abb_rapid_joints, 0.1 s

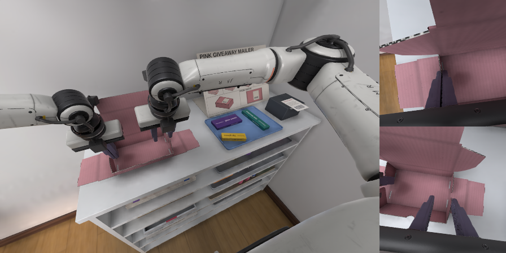R joints 101 29 -95 110 -103 81 -99, 496 -72 100, 40 4 -92, 3 -100 -3, 40. L joints 111 22 -122 94 -87 60 -110, 541 106 27, 27 0 -96, 1 -100 0, 1. Torso joints 271. Base. Head -22 42. Camera 145 -31 447, 69 -28 -67, -37 -93 0
T_ROB_R: MoveAbsJ [101.3,29.1,-95.1,110.2,-103.4,81.2,-98.6], vmax, fine, tool0;
T_ROB_R: g_MoveTo 40.4;
T_ROB_L: MoveAbsJ [110.8,22.2,-121.9,94.2,-86.8,60.0,-109.9], vmax, fine, tool0;
T_ROB_L: g_MoveTo 1.0;
Set_torso [270.8];
Set_base [0.0,0.0,0.0];
Set_head [-22.0,42.1];

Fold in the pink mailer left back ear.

T_ROB_R: MoveAbsJ [99.7,26.2,-93.7,92.5,-87.5,87.2,-114.8], vmax, fine, tool0;
T_ROB_R: g_MoveTo 0.4;
T_ROB_L: MoveAbsJ [109.5,21.8,-122.3,93.2,-86.9,59.2,-110.8], vmax, fine, tool0;
T_ROB_L: g_MoveTo 0.0;
Set_base [0.1,0.0,0.0];
